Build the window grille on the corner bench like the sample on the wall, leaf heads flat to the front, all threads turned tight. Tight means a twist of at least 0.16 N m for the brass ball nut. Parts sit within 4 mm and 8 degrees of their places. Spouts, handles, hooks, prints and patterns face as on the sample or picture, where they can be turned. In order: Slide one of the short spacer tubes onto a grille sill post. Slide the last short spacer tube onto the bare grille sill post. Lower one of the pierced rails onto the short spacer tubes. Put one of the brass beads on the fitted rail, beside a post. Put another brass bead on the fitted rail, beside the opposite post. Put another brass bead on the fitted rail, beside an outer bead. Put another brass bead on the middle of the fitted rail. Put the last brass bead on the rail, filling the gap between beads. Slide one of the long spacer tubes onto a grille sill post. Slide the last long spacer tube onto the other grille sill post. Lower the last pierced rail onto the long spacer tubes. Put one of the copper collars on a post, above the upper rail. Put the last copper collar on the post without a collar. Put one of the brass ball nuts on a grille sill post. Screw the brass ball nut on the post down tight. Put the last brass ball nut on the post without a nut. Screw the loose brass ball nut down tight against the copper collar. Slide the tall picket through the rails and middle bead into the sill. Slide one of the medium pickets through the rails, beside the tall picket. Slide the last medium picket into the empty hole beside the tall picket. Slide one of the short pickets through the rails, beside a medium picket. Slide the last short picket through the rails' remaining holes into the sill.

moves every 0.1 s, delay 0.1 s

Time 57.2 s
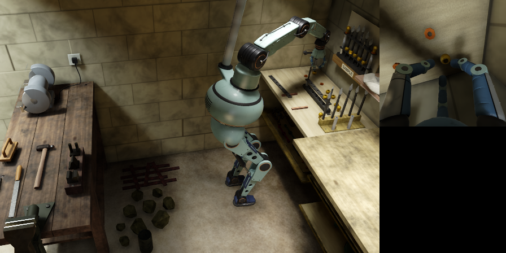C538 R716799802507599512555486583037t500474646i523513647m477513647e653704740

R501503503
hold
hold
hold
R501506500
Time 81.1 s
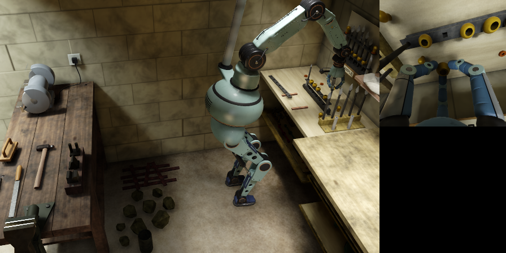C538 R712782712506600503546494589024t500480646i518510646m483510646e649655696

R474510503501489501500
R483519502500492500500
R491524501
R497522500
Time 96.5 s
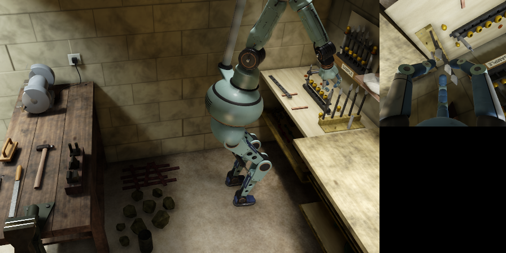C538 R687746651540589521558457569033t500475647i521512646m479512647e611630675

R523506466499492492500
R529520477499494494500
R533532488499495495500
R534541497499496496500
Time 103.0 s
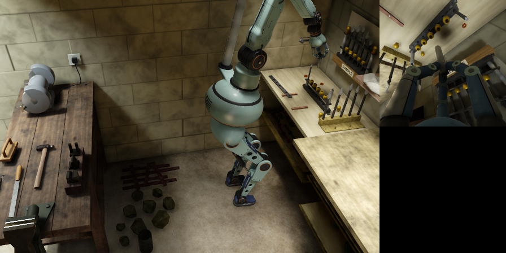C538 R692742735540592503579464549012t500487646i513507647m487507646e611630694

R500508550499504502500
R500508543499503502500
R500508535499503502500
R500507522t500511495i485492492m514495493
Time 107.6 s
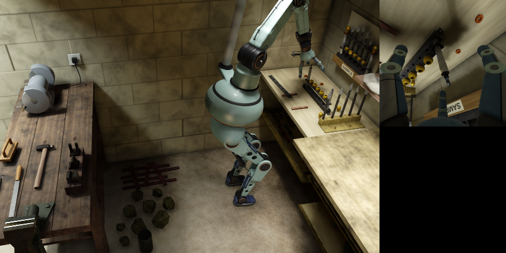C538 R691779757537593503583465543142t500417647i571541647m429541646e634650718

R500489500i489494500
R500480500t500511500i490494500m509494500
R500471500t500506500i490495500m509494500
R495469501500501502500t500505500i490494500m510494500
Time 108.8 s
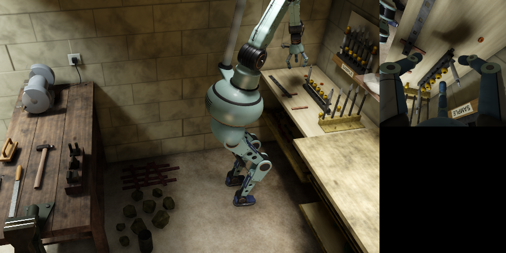C538 R665776760518598499593483534070t500450647i533519641m465520643e625645719

R471545503499506510500t500512493i497498495m504498494
R476543502499505509500t500512491m503498496
R482537502500504508500t500510491i499500499m501500499
R488527501500502505500t500505500i496498498m504498498
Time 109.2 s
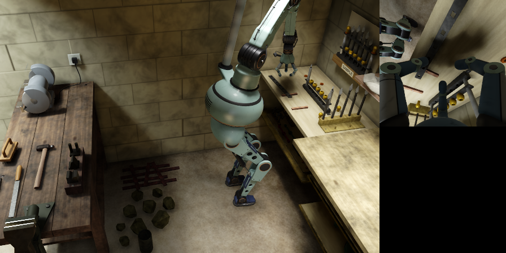C538 R653794761505600496596497526052t500464639i529516634m471517635e631655729

R494518500500501503500t500498502i500500499m500500498
R497510500t500500498m500500498
Rt500502496i499499499m501499498
Rt500502496i501500500m499500500
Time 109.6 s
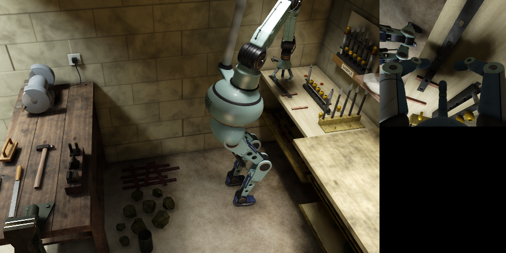C538 R650801761501600496597500525050t500466637i528516633m472516633e633659732

hold
Rt500500499
R501504500t500500499m500500501
R501511499
R501519499
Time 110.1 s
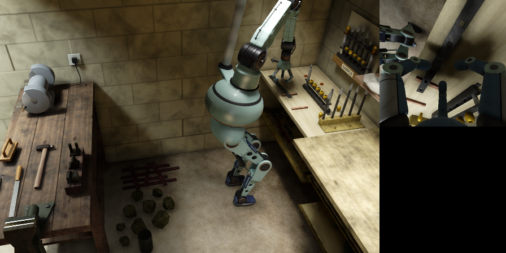C538 R650803761501600496597500525049t500467634i528516633m472516633e634661733

R500526499
R500525499
R500518499
R500509499
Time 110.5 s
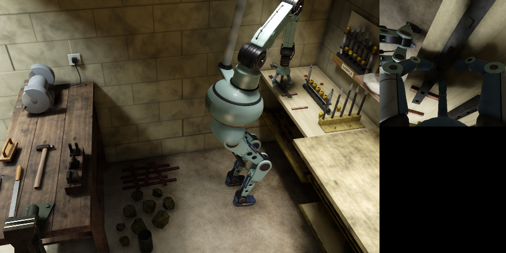C538 R650813760501600496597500525049t500467634i528516633m472516634e638668737

hold
hold
Rt500501499i499500500m501500499
Rt500512499i489494500m510494499
hold
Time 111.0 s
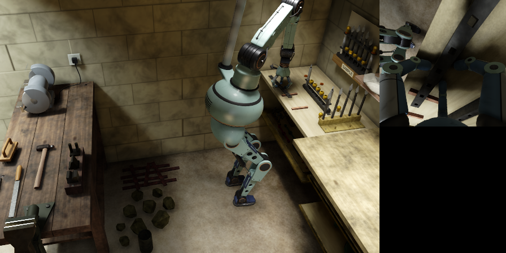C538 R650814760501600496597500525044t500470633i526515633m474515633e638669737

Ri489494499m511494499
Rt500500499i489493499m503498500
Rt500504497i496497497m503497497
Rt500509494i492494493m508494493
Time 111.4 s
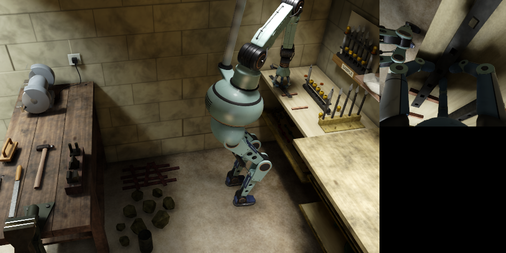C538 R650814760501600496597500525030t500474634i516511634m481512633e638669737

Rt500514492i488491488m514491489
R501500500t500515492i487490488m515491489
Ri488490491m513491491
Ri491491493m509491493
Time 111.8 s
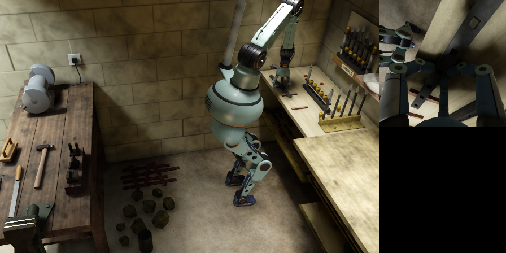C538 R651814760501600496597500525021t500476633i511511629m489511629e638669737

R500500500m507491494
hold
hold
R500499500
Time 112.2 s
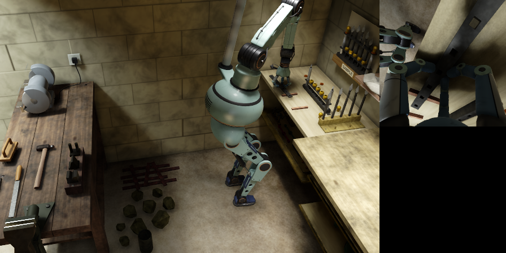C538 R651814760501600496597500525021t500476633i511511629m489511629e638669737

R499496500
R499492500
R499490500t500512494i494492495m506492495
R500487500t500513491
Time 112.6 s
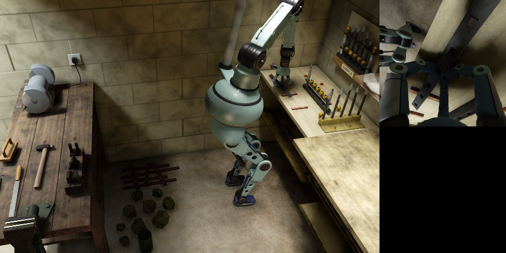C538 R650812760501600496597500525015t500476634i508508627m491508627e637667736

R503482498
R507477495
R516469489500501501500
R523464483500501502500
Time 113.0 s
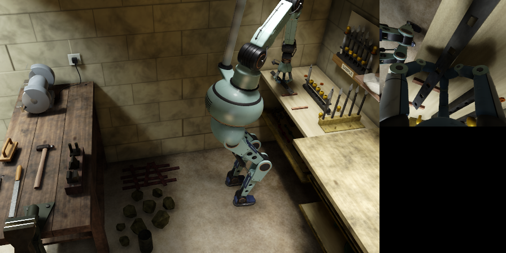C538 R654802758500600496597501524015t500476635i508508627m492508627e636660730

R527461480500501502500
R530459479500501502500
R531461478500501503500
R532461477500501504500
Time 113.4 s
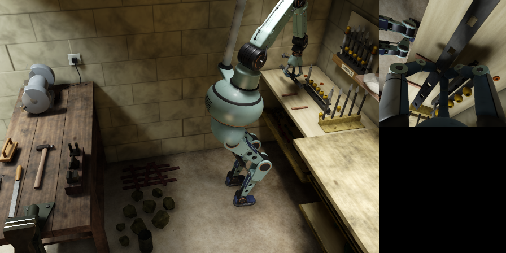C538 R666785749496600497597504523015t500476635i508508627m491508627e635650716

R532463477500501504500
R532463477500501503500
R533466476500501502500
R535470474500501502500
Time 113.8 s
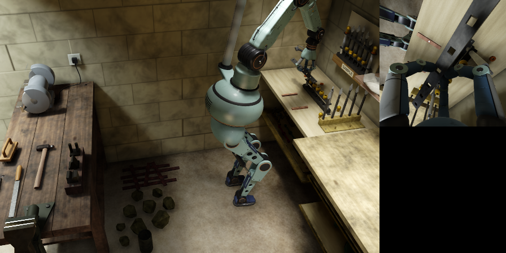C538 R680770739492600498597509522015t500476635i508508627m491508627e634645707

R538479473499501503500
R539488473499501503500
R533501476500501502500
R525509481500501502500
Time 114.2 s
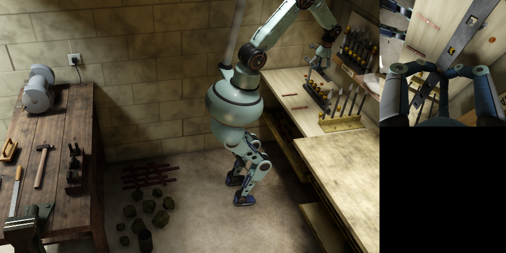C538 R696765728487599499597513521015t500476635i508508627m491508627e640649702

R515511489
R507509496
R501505499
hold
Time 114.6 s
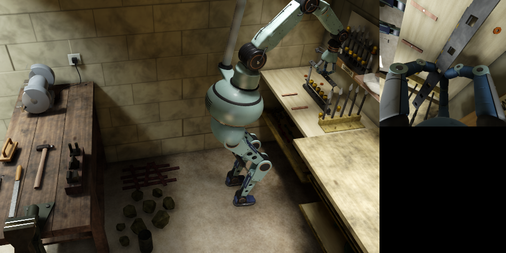C538 R700769725486599498597514520015t500476635i508508627m491508627e645653702

hold
R500498500
R501499500
R502501500500501499500
R503504500
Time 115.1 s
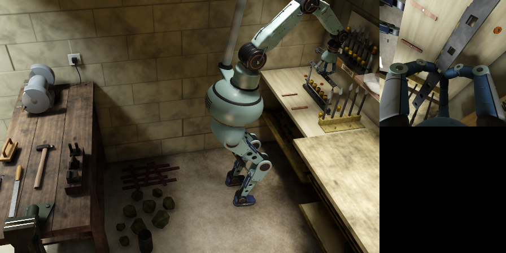C538 R700770725487599498597513520015t500476635i508508627m491508627e645653702

R502506500499501499500
R501506500
R500505500
R500504500
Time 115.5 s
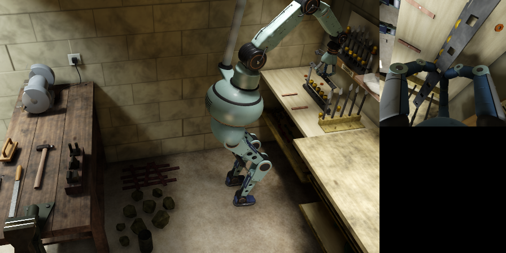C538 R701772725488599498597512519015t500476635i507508626m492508627e646654702

R500502500
hold
R500499500
hold
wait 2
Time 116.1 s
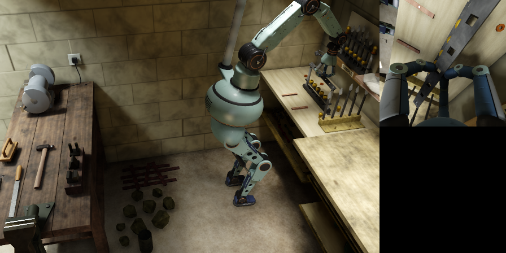C538 R701774725488599498597512519015t500476635i507508626m492508627e647655703

R500499500500500501500
R500499500499500502500
R501499500499500503500
R501499500499500503500
R500500500499500503500
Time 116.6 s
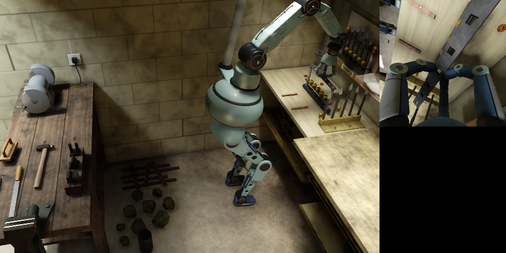C538 R701774725485599497597516519015t500476635i507508626m492508627e648656703

R500500500499500503500
R501499500499500503500
R501499500499500503500
hold
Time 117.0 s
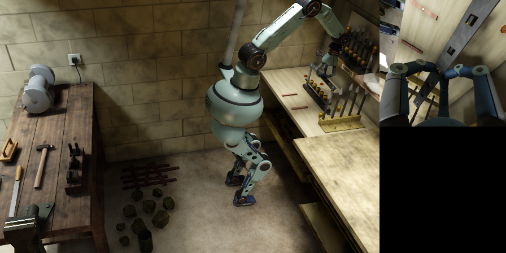C538 R701774725480598495596520519015t500476635i507508626m492508627e650658704

R500500500500500502500
R500500500499500503500
R500500500499500504500
R501499500499500503500
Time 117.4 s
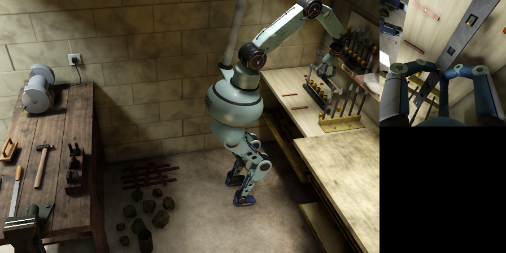C538 R701775725477597494595524518015t500476635i507508626m492508627e652660704

R500499500499500502500
R500500500499500502500
R500503500500500502500
R500505500
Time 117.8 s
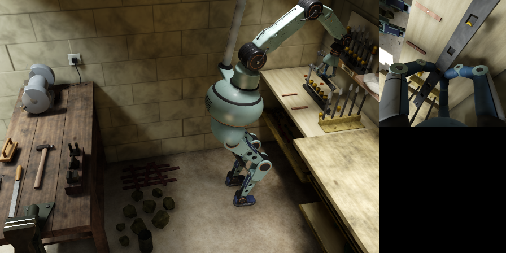C538 R701775725473596493594528518015t500476635i507508626m492508627e653662705

R500507500
R501510500
hold
hold
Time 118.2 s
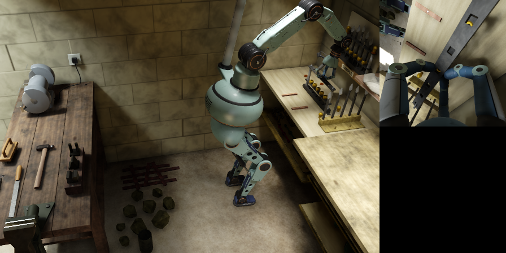C538 R701777725472596493594528518014t500475634i507507626m492507626e654664705

R501504500499500506500
R501504501498500510500
R501503500498500508500
hold
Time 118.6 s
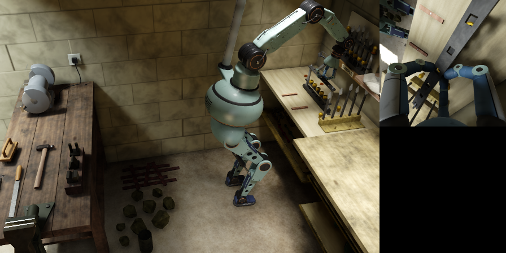C538 R701777725464593491591537518014t500475634i507507626m492507626e657669706

hold
hold
Rt500513492i499496499m501497499
R501500500t500505496i507501504m493501504
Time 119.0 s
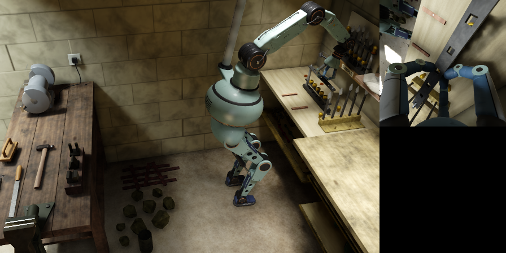C538 R700777725462592491591539518014t500475634i507507626m492507626e657669706

Rt500496499i517507507m483507507
Rt500492500i521509507m480509507
Rt500491500i519508504m481508504
Rt500495500i510504502m491504501
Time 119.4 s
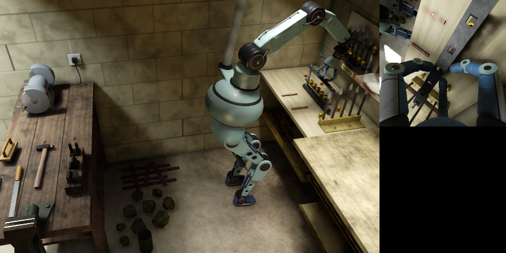C538 R701777725463592491591538518045t500469634i525515633m474515633e657669706

R499499501i503501501m497501500
R499494501
R499488501500501500500i499500500
R499484503500501499500m501500500
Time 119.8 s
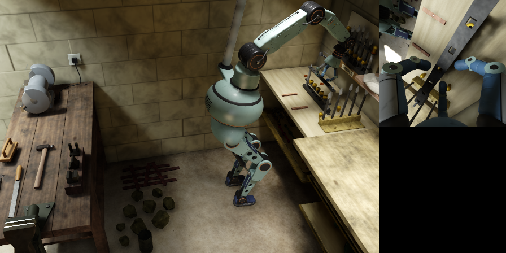C538 R701775725463592491591538517050t500467633i529516634m471517633e656668706

R500484509501500499500
R501485522501498498500
R501487535502497496500
R502489546502497494500
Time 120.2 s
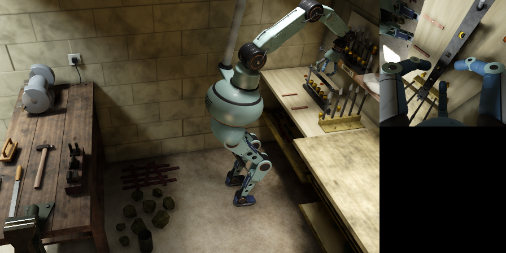C538 R701768734466594492592535520050t500467633i528517634m472517633e653665709

R502491551502497494500
R502497554503496494500
R502503553504495494500
R502512550503495494500
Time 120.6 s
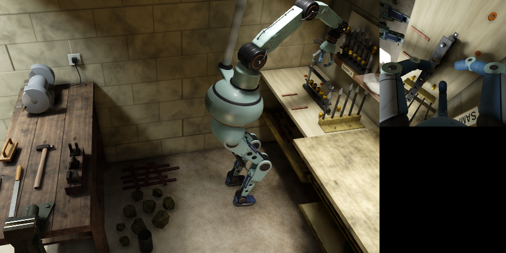C538 R702767756475597494593525526050t500467633i528517634m472517633e651668719

R502520548503495494500
R501528545504495494500
R500533540504495493500
R499537538503495492500
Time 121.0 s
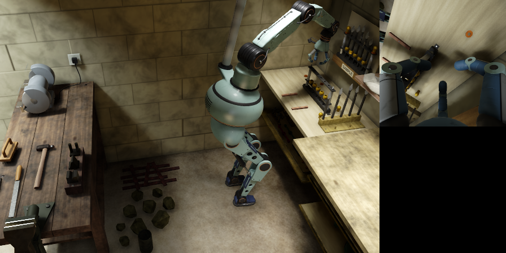C538 R702778776485599496593516534050t500467633i528517634m472517633e651678729

R498538537503495492500
R497539534503495493500
R498539530503495493500
R499536525503496494500
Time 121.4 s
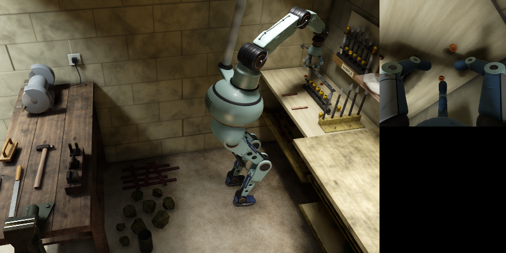C538 R701795791495600499591505542050t500467633i528517634m472517633e650690738

R499529518502497495500
R499520510501498497500
R500513505
hold
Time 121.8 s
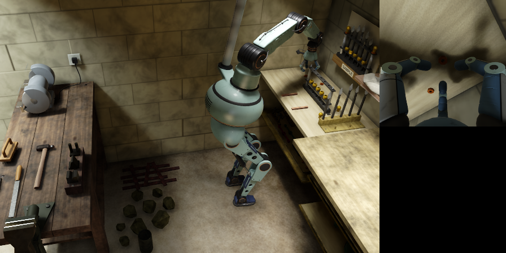C538 R701804797499600500590500544050t500467633i528517634m472517633e650697742

R500502500
hold
hold
R500506499t500505499i496497499m504497499
R500513499501499500500
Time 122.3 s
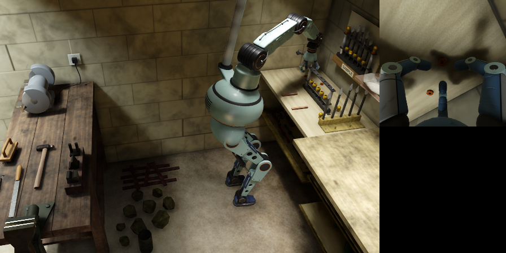C538 R701805797500600500590500544050t500467633i528517634m472517633e650698742

R500519499
R500522499t500501500i496498500m503498500
R500518500
R500512500t500503500i499499499m501500500
